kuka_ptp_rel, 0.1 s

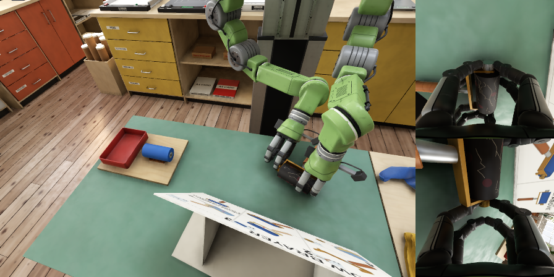R joints -49 -35 67 62 -12 -104 112, 450 -42 30, 61 -37 -70, 61 -35 72, 15, tips 19 -16 146, 18 15 146, -18 5 143, -18 -6 143. L joints -17 -7 67 41 135 126 -60, 514 69 32, 0 0 -100, 85 -53 0, 16, tips 18 22 146, 18 -10 147, -18 -40 146, -18 35 146. Torso joints 673. Base. Camera 884 -123 603, -65 -20 -73, -21 97 -8

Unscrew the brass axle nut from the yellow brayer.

R: PTP_REL {A1 -0.10, A2 0.01, A3 -0.13, A4 0.03, A5 -0.27, A6 0.11, A7 0.17}
R: GRIP(0.2)
R: SET_thumb({thumb_x 0.0, thumb_y -2.0, thumb_z 1.1})
R: SET_index({index_x 0.0, index_y 3.3, index_z 2.0})
R: SET_middle({middle_x 0.0, middle_y 1.5, middle_z 1.3})
R: SET_ring({ring_x 0.0, ring_y -0.7, ring_z 1.2})
L: GRIP(1.0)
L: SET_thumb({thumb_x 0.0, thumb_y -1.0, thumb_z -0.5})
L: SET_index({index_x 0.0, index_y 2.5, index_z -1.5})
L: SET_middle({middle_x 0.5, middle_y 2.4, middle_z -0.9})
L: SET_ring({ring_x 0.5, ring_y -2.1, ring_z -1.1})
